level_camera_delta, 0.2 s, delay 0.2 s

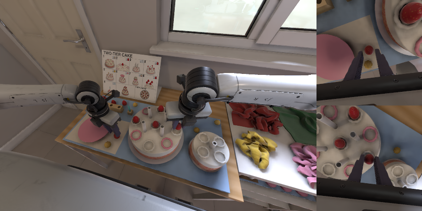R 88 395 235, -1 98 21, 100 0 7, 29. L -219 482 250, 0 100 -1, 90 0 -43, 36. Base. Camera 552, 0 75 66, 100 0 0

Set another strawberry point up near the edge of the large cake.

R497511499500499501498 L500499500500500500500 B500500500
